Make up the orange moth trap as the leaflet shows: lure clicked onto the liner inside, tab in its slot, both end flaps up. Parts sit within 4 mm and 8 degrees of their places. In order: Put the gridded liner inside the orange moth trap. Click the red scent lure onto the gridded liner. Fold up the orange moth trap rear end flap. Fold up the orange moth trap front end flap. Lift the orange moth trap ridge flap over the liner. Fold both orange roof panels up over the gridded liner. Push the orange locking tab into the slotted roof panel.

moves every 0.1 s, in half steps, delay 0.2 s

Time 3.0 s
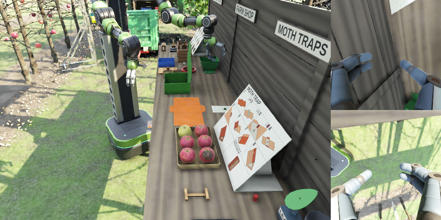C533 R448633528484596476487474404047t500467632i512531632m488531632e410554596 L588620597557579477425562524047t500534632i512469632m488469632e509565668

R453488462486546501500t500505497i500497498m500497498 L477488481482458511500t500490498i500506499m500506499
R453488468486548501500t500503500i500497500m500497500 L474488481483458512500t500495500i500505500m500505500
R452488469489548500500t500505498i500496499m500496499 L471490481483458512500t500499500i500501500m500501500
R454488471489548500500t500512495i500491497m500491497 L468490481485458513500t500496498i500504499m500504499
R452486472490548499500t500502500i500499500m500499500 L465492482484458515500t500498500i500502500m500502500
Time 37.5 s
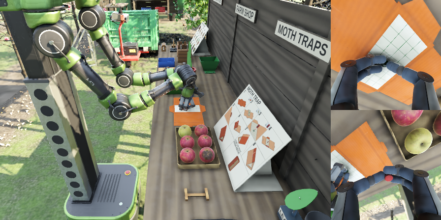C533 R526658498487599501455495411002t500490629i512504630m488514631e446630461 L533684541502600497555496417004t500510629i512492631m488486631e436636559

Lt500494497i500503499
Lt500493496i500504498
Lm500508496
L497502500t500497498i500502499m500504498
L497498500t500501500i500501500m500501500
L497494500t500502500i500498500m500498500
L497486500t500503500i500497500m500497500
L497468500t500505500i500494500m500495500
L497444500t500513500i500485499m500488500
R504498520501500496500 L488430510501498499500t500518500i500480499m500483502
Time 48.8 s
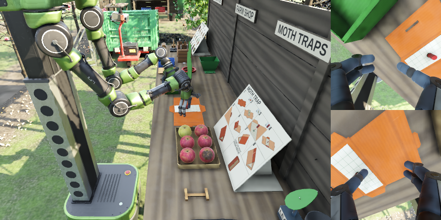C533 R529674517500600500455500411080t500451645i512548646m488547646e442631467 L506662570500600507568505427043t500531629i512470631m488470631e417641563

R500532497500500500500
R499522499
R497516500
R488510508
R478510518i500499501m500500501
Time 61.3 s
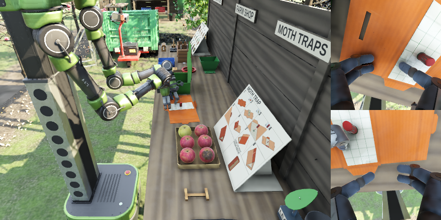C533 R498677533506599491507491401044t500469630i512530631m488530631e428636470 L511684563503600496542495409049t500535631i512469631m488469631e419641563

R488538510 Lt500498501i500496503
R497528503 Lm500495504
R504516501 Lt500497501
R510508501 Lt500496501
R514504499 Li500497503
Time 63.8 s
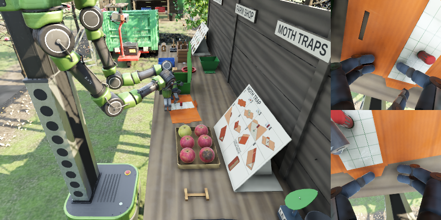C533 R502681537501599490506490401044t500469630i512530631m488530631e434633474 L511685564503600497542496409042t500530629i512470630m488471630e419641563

R513508501 Lt500505503
R507500501 Lm500492504
R497492500
R487480499 Lt500506503
R480474498
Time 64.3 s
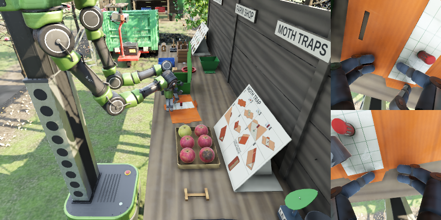C533 R504682537501599490506490401044t500469630i512530631m488530631e435632475 L511685564503600496542496409042t500530629i512470630m488471630e419641563

R477470498
R477472498 Lm500491504
R484480499 Lt500507503
R492490500 Lm500491505
Lt500507504
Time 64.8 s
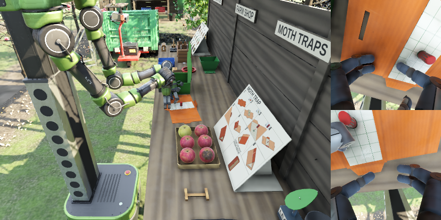C533 R500676537501599490506490401044t500469630i512530631m488530631e432633473 L511685564503600496542496409042t500530629i512470630m488471630e419641563

Lm500490505
Lt500508504
hold
R494504497500498500500
R483512495500494500500 Lm500489505
R476522494500492500500 Lt500509504
R477528495500492500500
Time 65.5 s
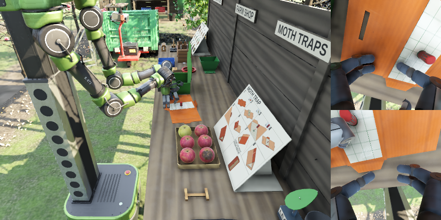C533 R498676536501599490507490401044t500469630i512530631m488530631e432634473 L511685564503600496542495409042t500530629i512470630m488471630e419641563

R486532498 Li500497504m500488505
R493532499
R497530500 Lt500508503
R499524501 Li500498503
R501518501 Lt500506503
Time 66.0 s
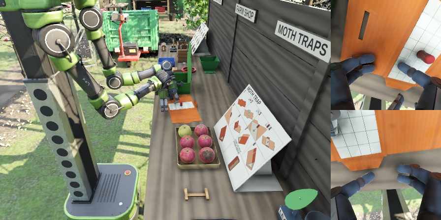C533 R495683536501599490511490401044t500469630i512530631m488530631e429635471 L511685564503600496542495409046t500533630i512470631m488470631e419641563

R507510501
R511506500 Lt500503502
R516504501t500499500 Li500498502m500489504
R514502499 Lt500500502
R513500501 Lt500499501i500499502
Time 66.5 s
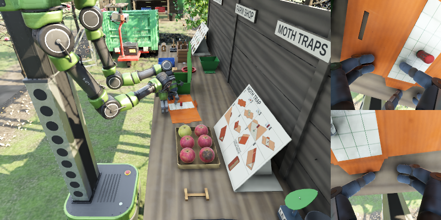C533 R496684536501600490511490401043t500470629i512530631m488530631e430635472 L511684563503600496542495409049t500536631i512469631m488470631e419641563

R513496501t500498501 Lt500498501
R513494501 Lt500497501
R513490501
R514488502t500498501 Lt500496501
R514486502 Lt500496500i500501501m500491503
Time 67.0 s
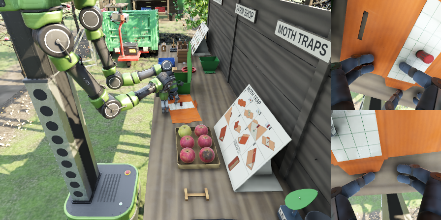C533 R496684536501599490512490401044t500469629i512530631m488530631e430635472 L511684563503600496542495409049t500535631i512468631m488469631e419641563

R516486504 Lt500495500
R514490502
R517490502 Lt500497501m500493504
R520492502 Lm500494504
R524494503
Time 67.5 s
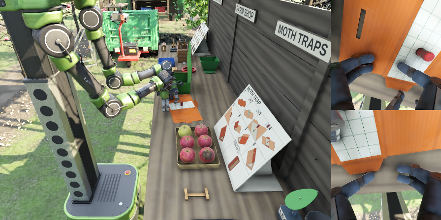C533 R498682536501599490512490401044t500468630i512530631m488530631e431634473 L511685563503600496542495410046t500532630i512469631m488467630e419641563

R524496503 Li500500502
R519498504t500501500 Lt500500501m500495505
R514500502 Lt500501501
R514502502 Lm500496505
R516504501
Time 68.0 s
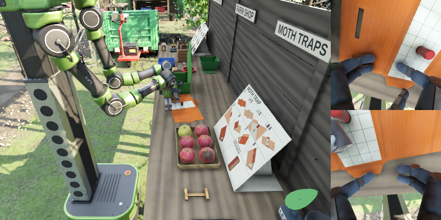C533 R502681536501599490511490401044t500468630i512530631m488530631e434633474 L511685563503600496542496409043t500529629i512470630m488468630e419641563

R517504502 Lt500501502m500496505
R516506501 Lt500502502m500496505
R514508502 Lm500497505
R510504501 Li500498502
R503496500 Lt500502502
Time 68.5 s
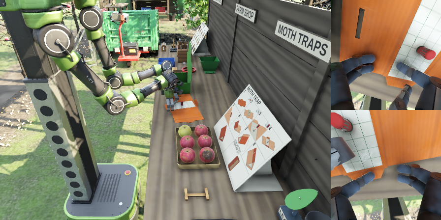C533 R505682537501599490511490401044t500469630i512530631m488530631e436631475 L511685564502600496542496409043t500530629i512471631m488469630e419641563

R493486499 Lm500497505
R484478499 Lt500502502
R479474499 Lt500503502i500497502
R477472498 Lm500498505
R480476498
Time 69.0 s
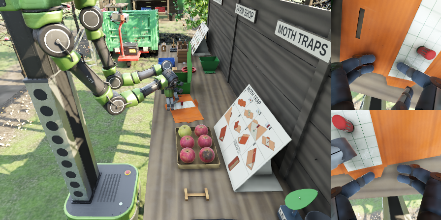C533 R504679537501599490511490401044t500469630i512530631m488530631e435632475 L511685564502600496542496409043t500530629i512471630m488469630e419641563

Li500496502
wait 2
Li500495502m500498505
Lt500503503
R499500499500498500500
R489504498500494500500 Li500494502
R477510495500490500500 Lt500504503m500499505
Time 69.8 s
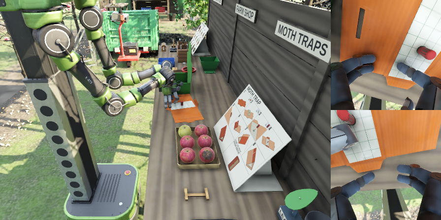C533 R501676536501599490511490401044t500469630i512530631m488530631e434633474 L511685564502600496542496409043t500530629i512471630m488469630e419641563

R477518495500490500500
R484524496500492500500
R496526499
R503526500
R517520502
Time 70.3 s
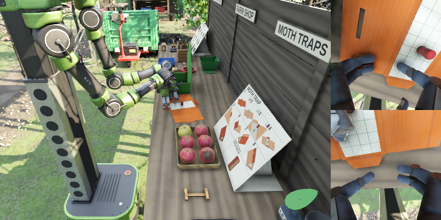C533 R497679536502599490516490402044t500469630i512530631m488530631e431634473 L511685564503600496542495409044t500531630i512470631m488469631e419641563

R526510505
R528500505 Lt500504502
R521496503
R517496502
R516498504 Lm500499504
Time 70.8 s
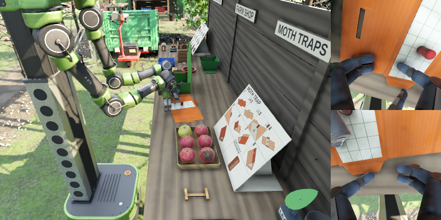C533 R501681536502599490517490402044t500469630i512530631m488530631e434633474 L511685564502600496542495409044t500531630i512470631m488469631e419641563

R517498502
R517500502
R516502501 Li500497501
R514502502 Li500497502
R514506502
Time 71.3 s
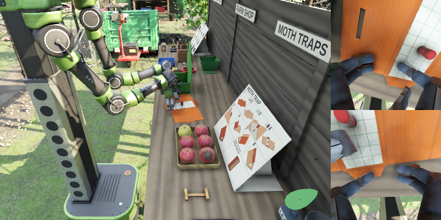C533 R504681537502599490517490402044t500469630i512530631m488530631e437631475 L511685564502600496542496409044t500531629i512470631m488470631e419641563

R516508504
R517510502
R514510502
R507502501
R499490499
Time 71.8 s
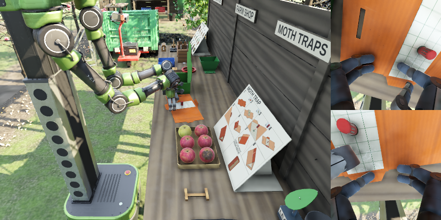C533 R507682537502599490517490402044t500469630i512530631m488530631e439630476 L511685564502600496542495409044t500531629i512470630m488470631e419641563

R489480498
R481474496
R479470497 Lt500504503
R477472495
R484480496
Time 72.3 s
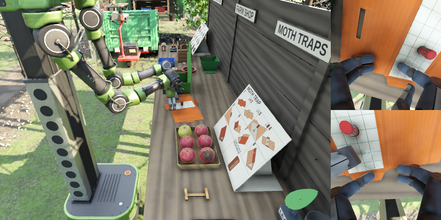C533 R506679537502599490517490402044t500469630i512530631m488530631e438631476 L511685564502600496542495409044t500531629i512470630m488470631e419641563

hold
hold
R500500500
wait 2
R484502496
R470506494500498500500
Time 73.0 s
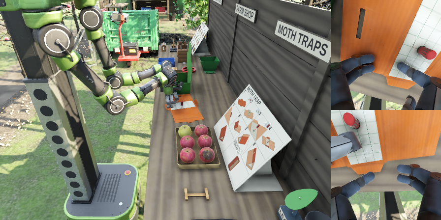C533 R503676537502599490517490402044t500469630i512530631m488530631e436632475 L511685564503600496542495409044t500531630i512470631m488470631e419641563

R464516491
R473522494
R487528496 Li500498502
R499530499
R514522502
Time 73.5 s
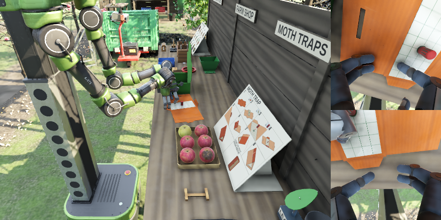C533 R498678536502599490518490402044t500469630i512530631m488530631e432634473 L511685564503600496542495409044t500531630i512470631m488470631e419641563

R524512503 Lm500499503
R528500505
R521498503
R517498502
R516498504 Lt500504502
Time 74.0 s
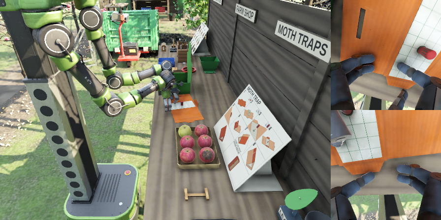C533 R501681536502599490517490402044t500469630i512530631m488530631e434633474 L511685564503600496542495409044t500531630i512470631m488470630e419641563

R517498502
R517500502
R516500501
R516502501
R516506504
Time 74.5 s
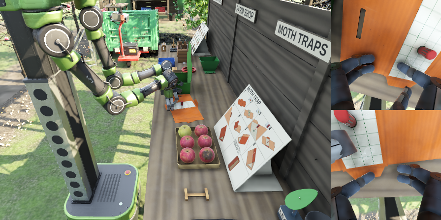C533 R504681537502599490518490402044t500469630i512530631m488530631e437631475 L511685564503600496542495409044t500531629i512470630m488470630e419641563

R516512504
R516512504
R514510499
R508500500
R499490499 Lt500503503
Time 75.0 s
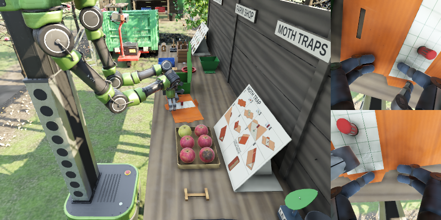C533 R507682538502599490517490402044t500469630i512530631m488530631e439630476 L511685564503600496542495409044t500531629i512470630m488470630e419641563

R490480499 Lm500498504
R483474498
R479470497
R477470495
R483478495
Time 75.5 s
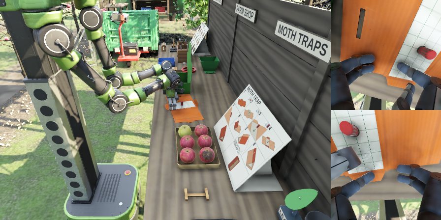C533 R506679537502599490517490402044t500469630i512530631m488530631e438631476 L511685564503600496542495409044t500531629i512470630m488470630e419641563

hold
hold
R500500500
hold
hold
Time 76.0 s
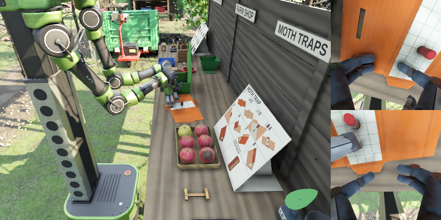C533 R503676537502599490518490402044t500469630i512530631m488530631e436631475 L511685564503600496542495409044t500531630i512470630m488470630e419641563

R493506499 L494518497
R484510496 L494510497
R477516495 L496502499500500500500
R473516494 L497494500
R472516495500502500500 L497482500m500498502
R472514495 L499470499t500502500i500499500
R479510497 L500452497t500498498i500501499m500499499
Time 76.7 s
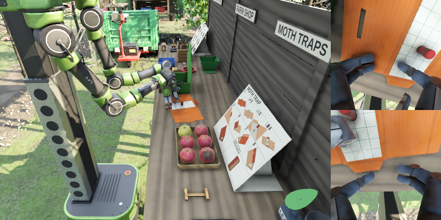C533 R499679536502599490517490402044t500469630i512530631m488530631e433634473 L511683564502600496542495409048t500534632i512468632m488469633e418641563

L503446494m500501498
L504456496i500502498m500502497
Lt500499499i500501499
Lt500499499
hold
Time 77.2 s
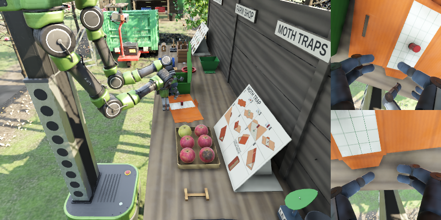C533 R497680536502599490517490402044t500469630i512530631m488530631e431635472 L511675564503600496542495409045t500532630i512470631m488470631e420641564

hold
hold
hold
R496498496
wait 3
R499500499 L515484481503498500500t500504503i500496503m500495503
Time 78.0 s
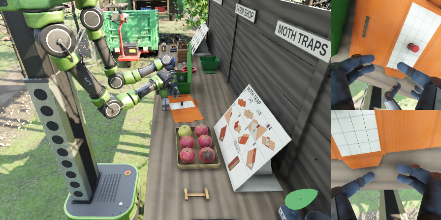C533 R497680535502599490517490402044t500469630i512530631m488530631e430635472 L511675564503600496542495409044t500531629i512470631m488470630e420641564

L533470465506496503500t500512514i500488514m500487514
L552462453507492504500t500520515i500485514m500484514
L563466452506488505500t500518511i500483510m500483510
L575476460503484503500t500514504i500487504m500487504
L582488470501480501500i500491502m500491502
L576504480501480499500i500495501
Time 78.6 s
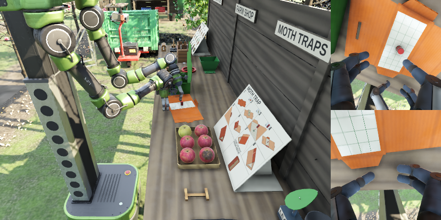C533 R497680535502599490517490402044t500469630i512530631m488530631e430635472 L520670557500600499547499411083t500551645i512452645m488451645e431638563

L560520488501482499500
L537532493
L517536497
L504528498
hold
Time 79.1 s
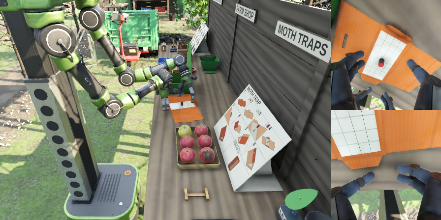C533 R497680536502599490517490402044t500469630i512530631m488530631e430635472 L534672554500600500557500418095t500556645i512444647m488445646e439635562

hold
hold
hold
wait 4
R499506499 L499512499
R499512499 L497524500
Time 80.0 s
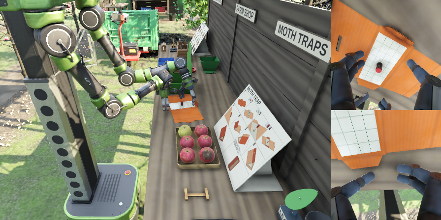C533 R497680536502599490517490402044t500469630i512530631m488530631e430635472 L534675554500600500557500418095t500556645i512444647m488444646e439635562

R499518499 L497530500
R500518500 L497526500
R500518500 L496522499
R500516500 L496518499
R503510500 L494518497
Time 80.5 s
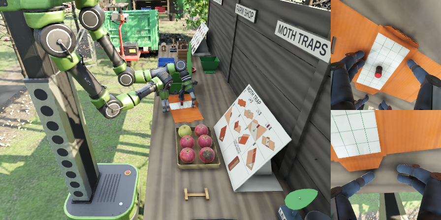C533 R497683536502599490517490402044t500469630i512530631m488530631e430635472 L534681554500600500557500418095t500556645i512444647m488444646e438636562

R506504500 L493520496
R508504500 L493522499
R511504500 L493522499497500500500t500500501
R508502500t500499500 Lm500501501
R508498500
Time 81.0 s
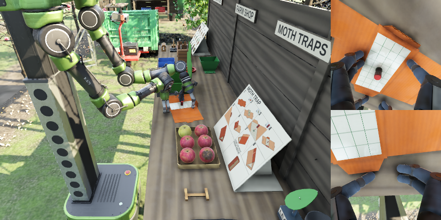C533 R498684536502600490517490402043t500470629i512530631m488530631e431634472 L534681554501600501557501418095t500556645i512444646m488444646e438636562

R508494500
R508492500 Li500501501
R510488501t500499501 Lt500501500m500501502
R511488502
R514486502
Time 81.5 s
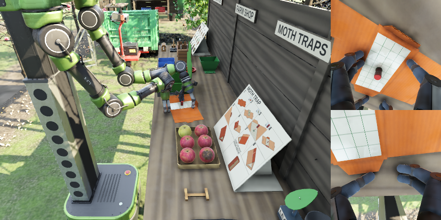C533 R498684536502599490518490402044t500469629i512530631m488530631e432634473 L534681554501600501557500418095t500556646i512444646m488444646e438636562

R516488504
R519488504 Li500502500m500501501
R521490503
R524492503 Lm500501501
R526498502t500498501 Lm500501501
